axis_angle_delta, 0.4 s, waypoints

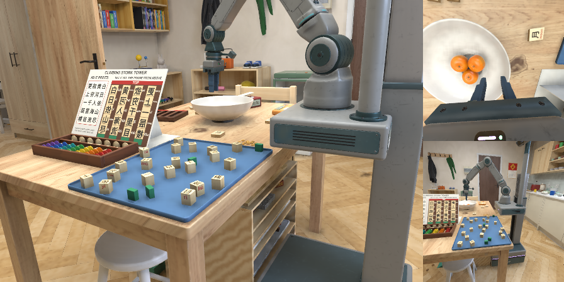R 557 -126 161, 6 1 -100, -8 100 0, 32. Base. Camera -159 1058 334, 51 -81 -28, -85 -52 -5

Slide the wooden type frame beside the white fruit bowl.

position: 16.2 1.4 -0.7; rotation: 0.05 -0.69 0.73 6.1
base: 0.0 0.0 0.0
